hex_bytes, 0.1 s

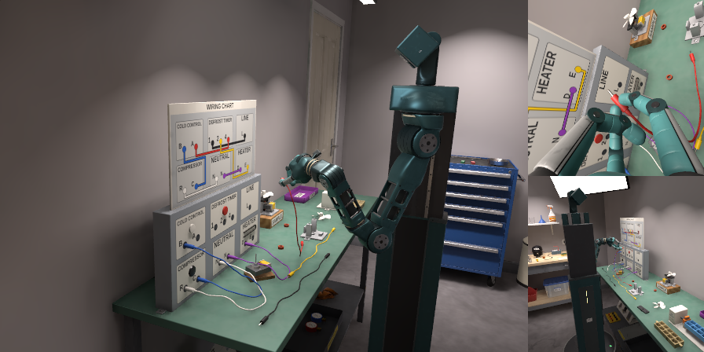R 84 326 1443, -50 50 71, 31 87 -39, 19, tips 0 29 107, 12 7 152, -9 5 149. Base. Camera 1504, 1 21 98, 100 -3 0

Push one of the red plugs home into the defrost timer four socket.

7CF8228227CF7C47D7F8C800800800800800800800800800800800800
